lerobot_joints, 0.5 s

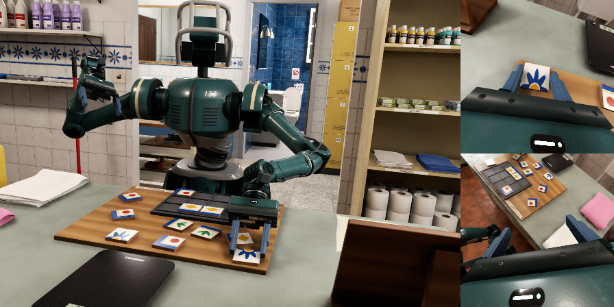R joints 10 64 44 144 -71 92 -11, 302 -255 251, 57 54 -62, 80 -52 29, 110. L joints 58 45 -59 80 -150 48 46, 695 323 32, 83 6 -56, 7 -100 0, 54. Torso joints 341. Base. Camera 1425 441 413, -95 -22 -23, -23 97 5
{"right_j1.pos": 9.9, "right_j2.pos": 63.9, "right_j3.pos": 44.4, "right_j4.pos": 143.8, "right_j5.pos": -70.7, "right_j6.pos": 91.8, "right_j7.pos": -10.6, "right_grip.pos": 100, "left_j1.pos": 57.9, "left_j2.pos": 45.4, "left_j3.pos": -59.1, "left_j4.pos": 80.4, "left_j5.pos": -149.6, "left_j6.pos": 47.6, "left_j7.pos": 46.3, "left_grip.pos": 49, "t1.pos": 341.2, "forward.pos": 0.0, "left.pos": 0.0, "turn_left.pos": 0.0}

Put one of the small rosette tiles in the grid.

{"right_j1.pos": 10.0, "right_j2.pos": 64.0, "right_j3.pos": 44.4, "right_j4.pos": 143.8, "right_j5.pos": -70.7, "right_j6.pos": 91.8, "right_j7.pos": -10.6, "right_grip.pos": 100, "left_j1.pos": 59.3, "left_j2.pos": 48.8, "left_j3.pos": -58.5, "left_j4.pos": 85.8, "left_j5.pos": -143.6, "left_j6.pos": 48.7, "left_j7.pos": 41.4, "left_grip.pos": 43, "t1.pos": 341.2, "forward.pos": 0.0, "left.pos": 0.0, "turn_left.pos": 0.0}
